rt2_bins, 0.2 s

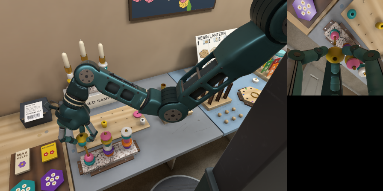R 93 484 197, 0 -1 -100, 61 -79 1, 33, tips 0 -25 151, 22 12 152, -22 13 152. Base. Camera -283 315 730, 73 -7 -68, -7 -100 3

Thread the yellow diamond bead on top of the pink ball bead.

0 127 128 113 128 128 128 223 128 128 128 128 129 128 128 129 128 128 128 128
